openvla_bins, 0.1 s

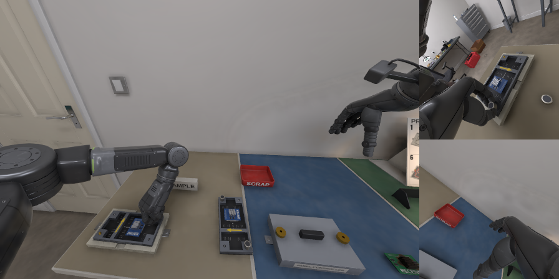R 371 0 380, 1 88 48, 10 -48 87, 96, tips 15 -12 123, 21 106 124, 4 106 125, -13 107 122, -28 104 102. L -179 254 481, 2 87 48, 58 -40 71, 10, tips 15 -32 125, 23 -58 125, 5 -56 125, -10 -43 56, -22 -42 51. Base. Camera 499, -2 -88 -48

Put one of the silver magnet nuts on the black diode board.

128 128 128 128 128 128 255 128 128 128 128 128 128 128 128 128 128 128 128 128 128 128 128 128 128 128 126 127 31 128 129 128 128 127 128 128 127 128 128 128 128 128 128 128 128 128 128
